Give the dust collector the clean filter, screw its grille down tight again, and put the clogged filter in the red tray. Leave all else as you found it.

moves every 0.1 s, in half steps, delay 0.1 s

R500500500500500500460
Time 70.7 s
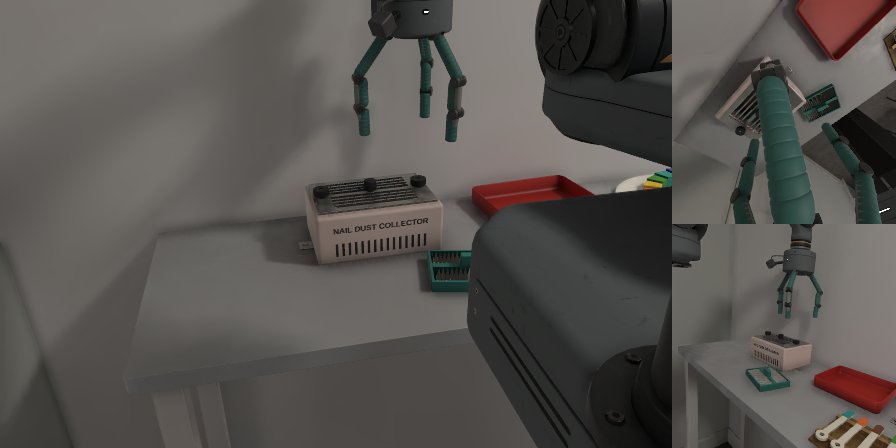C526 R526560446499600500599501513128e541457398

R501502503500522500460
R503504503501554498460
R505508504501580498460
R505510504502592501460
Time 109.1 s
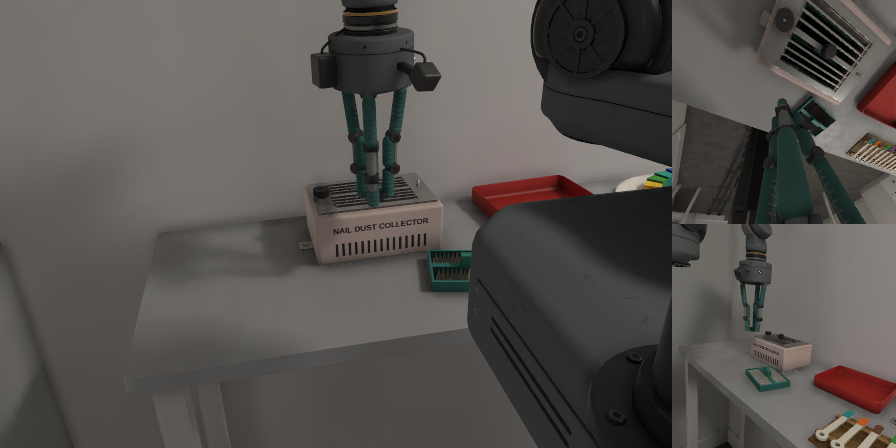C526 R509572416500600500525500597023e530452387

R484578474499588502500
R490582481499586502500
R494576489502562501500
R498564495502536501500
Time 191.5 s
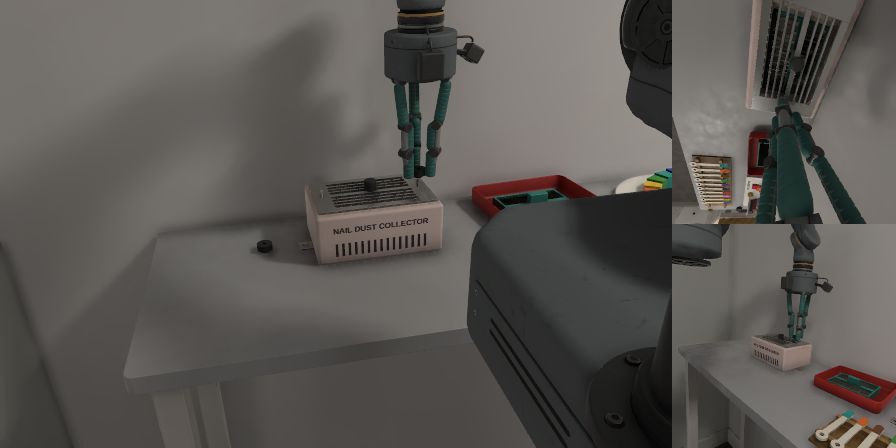C526 R528575449500600500410500543023e549465407

hold
R500502500
R499502502
R499504502
R500508500
R500510500
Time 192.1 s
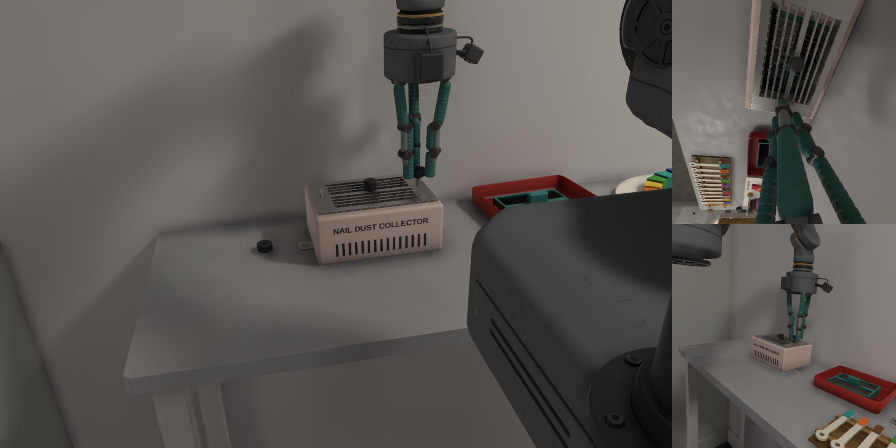C526 R528575449500600500410500543023e549465408

R500510500
R500510500
R500510500
hold
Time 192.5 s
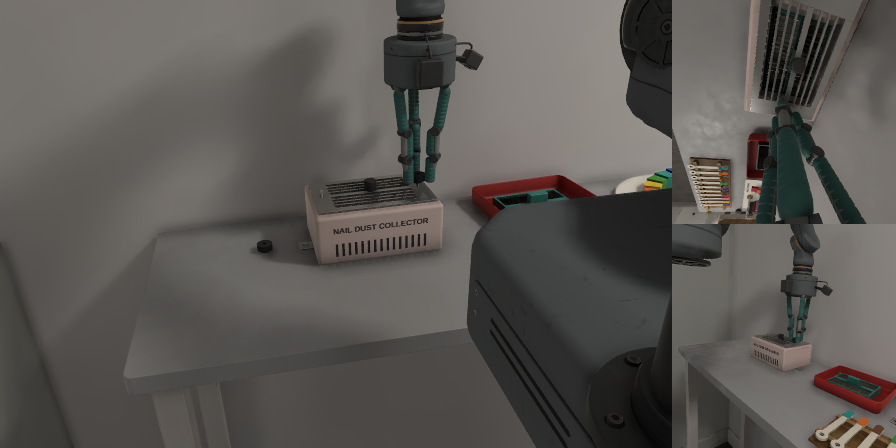C526 R528578449500600500410500543023e549466409

R500500500
hold
hold
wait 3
R500500500500546500500
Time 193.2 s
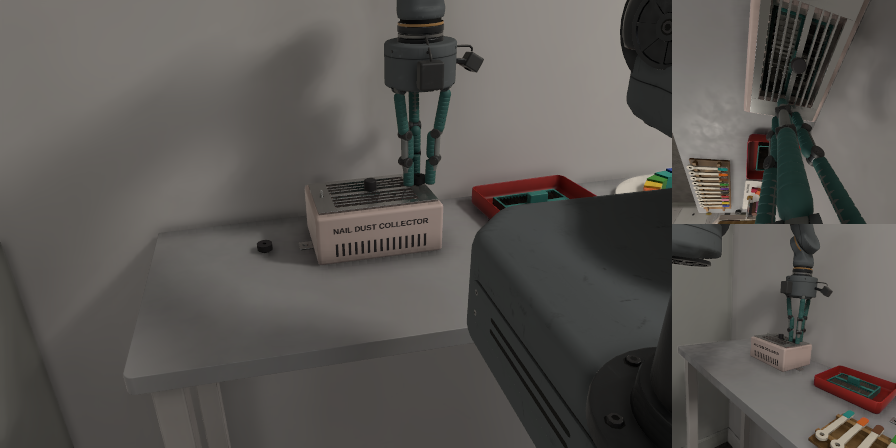C526 R528578449500600500410500543023e549466409

R500500500500592500500
R500500500500610500500
R500500500500610500500
R498500499500610500500
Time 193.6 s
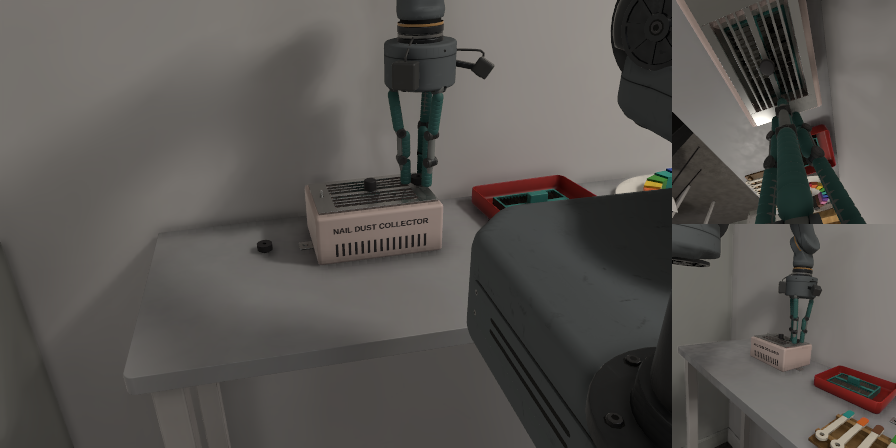C526 R528578449500600500454500589023e548466409

R498500499500612500500
R498500499500612500500
R498500499500610500500
R498500499502610501500
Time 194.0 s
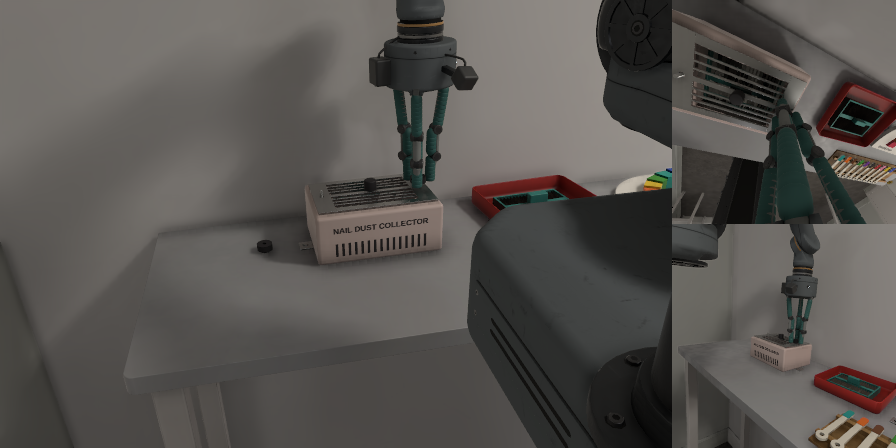C526 R528578449500600500535500594023e546465409

R498500499502612501500
R497500501500612500500
R497500501500612500500
R497500501502610501500
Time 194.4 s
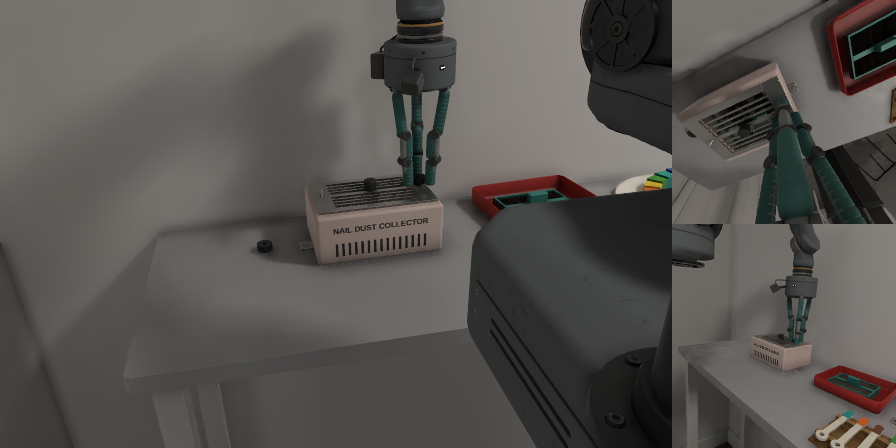C526 R528578449500600499593500537022e545465409

R499500502502610501500
R499500502502612501500
R499500502502612501500
R499500502502610501500
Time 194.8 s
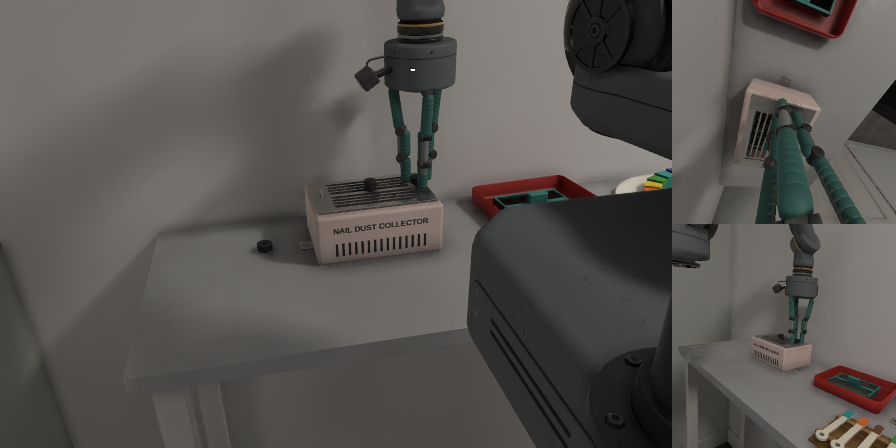C526 R528578449500600499590500456022e543465409

R499500502503610499500
R500500500503612499500
R500500500503612499500
R500500500500610500500
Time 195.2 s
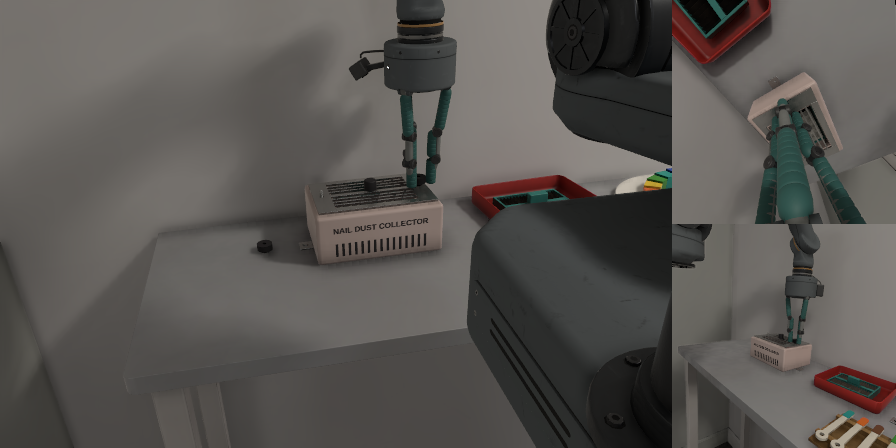C526 R528578449500600500527500404022e541465408

R502500501500610500500
R502500501501612498500
R502500501501612498500
R500500500503612499500
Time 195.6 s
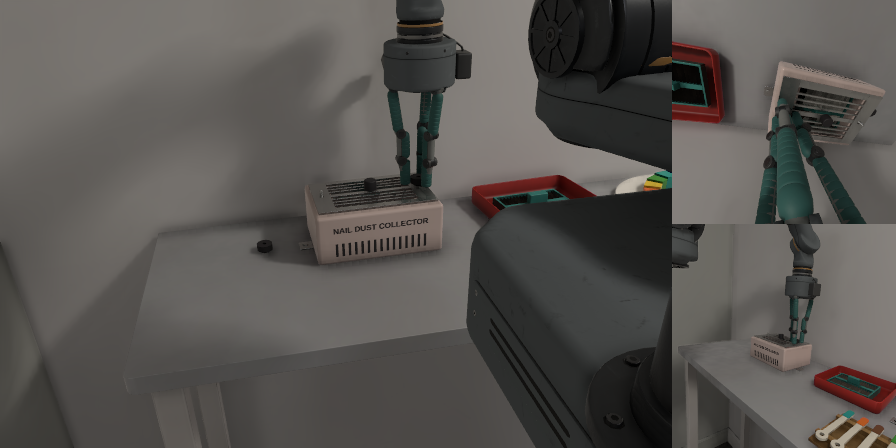C526 R528578449500600500447500415022e539465407

R503500499501604498510
R503500499500566500508
hold
R500500500
